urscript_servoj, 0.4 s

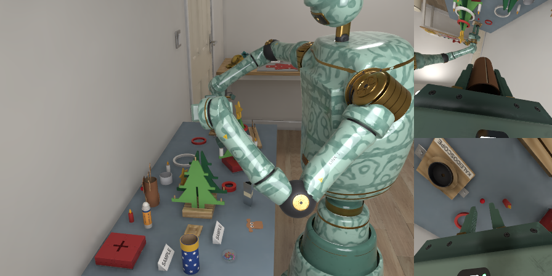R joints 89 83 -113 83 111 -70 -26, 374 -578 823, -1 -1 -100, -71 70 1, 28. L joints 46 14 -18 108 119 -100 -3, 464 10 1119, 0 -95 -30, 100 0 0, 45. Torso joints 324. Base. Camera 540 1045 1484, -6 -91 -40, -100 8 -4
servoj([1.5475, 1.4456, -1.9697, 1.4564, 1.9452, -1.2143, -0.4533]) # right
rq_move(189) # right
servoj([0.8069, 0.2440, -0.3122, 1.8906, 2.0773, -1.7518, -0.0536]) # left
rq_move(150) # left
set_torso([0.324])
set_base([0.000, 0.000, 0.0000])

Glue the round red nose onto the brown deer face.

servoj([1.5104, 1.3857, -2.0133, 1.3965, 1.9490, -1.1222, -0.4895]) # right
servoj([0.8086, 0.2430, -0.3126, 1.8875, 2.0774, -1.7522, -0.0542]) # left
rq_move(157) # left
set_base([0.000, 0.000, 0.0002])
